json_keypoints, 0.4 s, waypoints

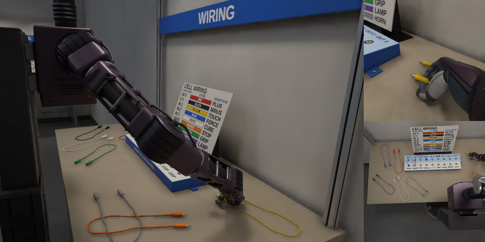R 481 -254 -2, -13 49 -86, 97 25 0, 5, tips 15 26 90, 15 51 91, 5 36 62, -8 34 56, -18 33 50. Base. Camera -20 -902 481, 45 86 -25, 89 -45 3
{"arm": {"points": [496.0, -313.4, 101.0, 468.9, -257.2, -2.3, 492.8, -251.1, -2.2], "thumb": [15.4, 26.4, 90.3], "index": [15.1, 50.8, 91.3], "middle": [4.7, 36.4, 62.0], "ring": [-8.1, 33.8, 55.7], "little": [-18.0, 33.1, 50.0]}, "base": [0.0, 0.0, 0.000]}

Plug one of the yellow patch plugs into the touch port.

{"arm": {"points": [494.8, -313.1, 109.8, 469.4, -256.3, 6.7, 488.7, -251.3, 6.7], "thumb": [16.3, 40.1, 82.7], "index": [17.7, 36.7, 83.1], "middle": [5.7, 36.5, 59.2], "ring": [-8.1, 33.8, 53.8], "little": [-18.0, 33.1, 48.0]}, "base": [0.0, -0.1, 0.000]}
